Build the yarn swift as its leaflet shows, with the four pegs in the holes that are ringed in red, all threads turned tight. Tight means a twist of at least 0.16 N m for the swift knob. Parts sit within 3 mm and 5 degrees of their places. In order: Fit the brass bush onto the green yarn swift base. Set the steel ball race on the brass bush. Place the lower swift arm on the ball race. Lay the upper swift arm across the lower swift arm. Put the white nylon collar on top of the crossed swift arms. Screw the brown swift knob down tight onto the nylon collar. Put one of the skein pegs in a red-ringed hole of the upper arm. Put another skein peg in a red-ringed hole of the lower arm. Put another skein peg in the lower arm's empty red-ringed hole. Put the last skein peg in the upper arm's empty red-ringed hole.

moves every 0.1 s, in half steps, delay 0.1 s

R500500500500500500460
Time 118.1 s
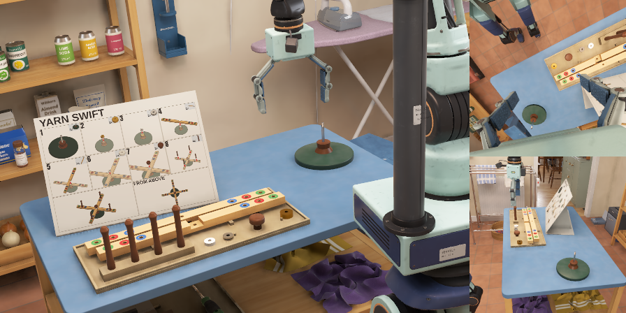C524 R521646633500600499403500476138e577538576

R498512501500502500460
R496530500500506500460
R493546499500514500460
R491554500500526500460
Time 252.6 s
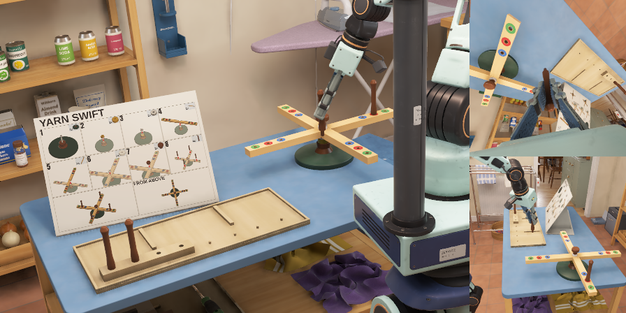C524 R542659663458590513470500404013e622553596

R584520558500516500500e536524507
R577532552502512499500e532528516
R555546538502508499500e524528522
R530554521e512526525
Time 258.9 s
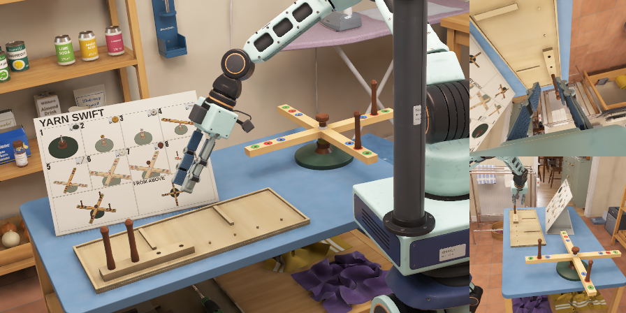C524 R454675608450582472547499412039e569574627

R413534441499488503500
R423540450499492503500
R439544460501496502500
R457540474
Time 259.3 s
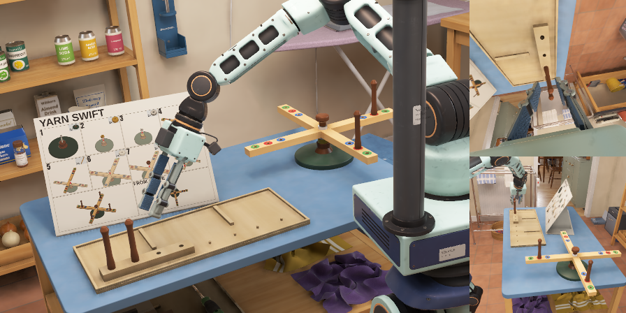C524 R437683596452581467555499417039e550584627

R475530485
R489518494
hold
hold
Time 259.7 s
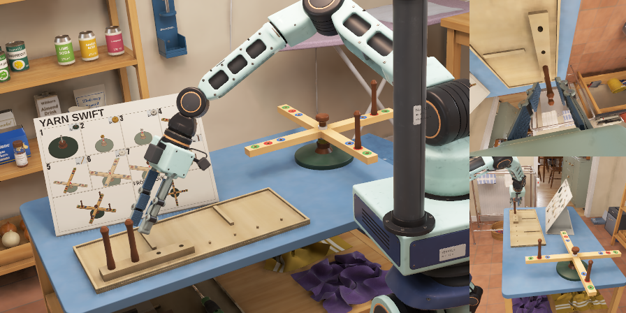C524 R432689593451581468555500417039e542589625

hold
hold
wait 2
R493510494
R487522491
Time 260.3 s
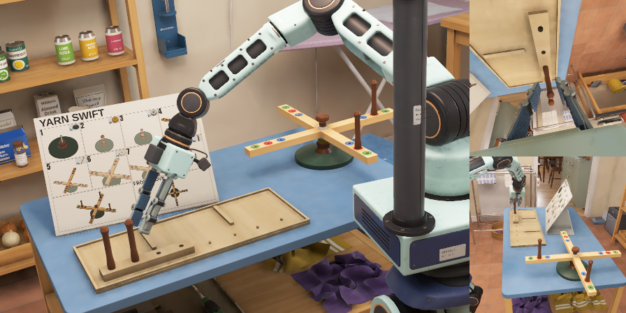C524 R432689593451581468555500416039e542589625

R482530489
R482530489
R482530489
R484524490
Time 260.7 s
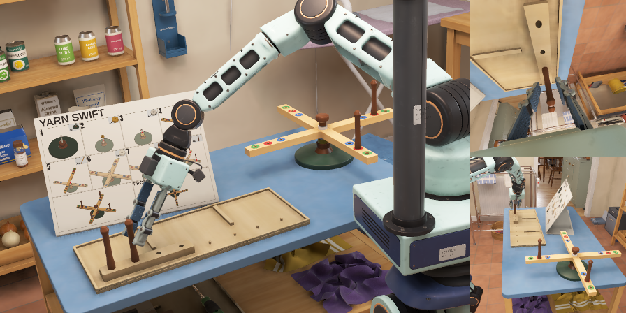C524 R428695590451581468555500417039e537593624

R491514495
hold
R500500500
R500500500500500500461
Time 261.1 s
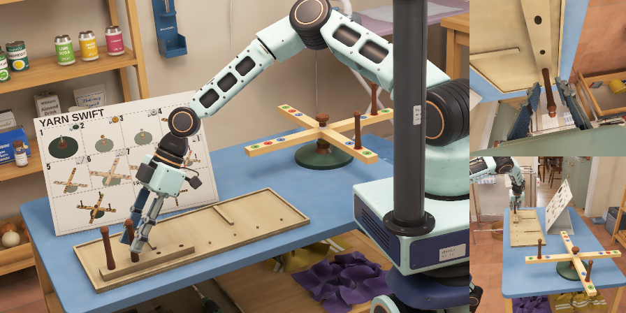C524 R426698589451581468555500416039e535595623

hold
hold
hold
hold
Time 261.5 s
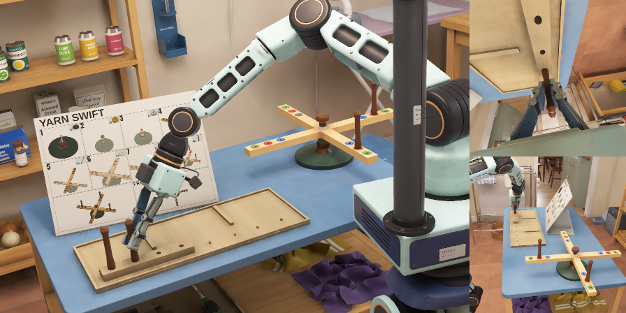C524 R426698589451581468555500417013e535595623

hold
hold
hold
R502480499
R503458501e517480503
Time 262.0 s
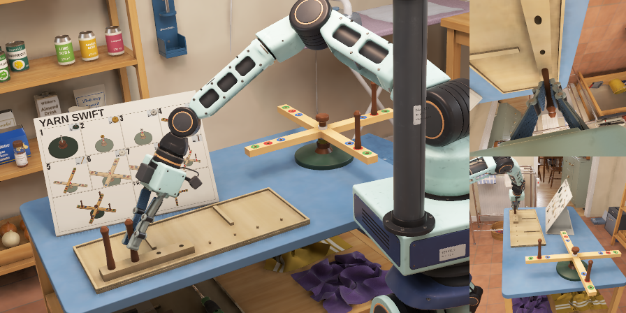C524 R426698589451581468555500417013e535595623

R509438515500502500500
R518430534500504500500
R533434555500508500500
R544448575498514501500
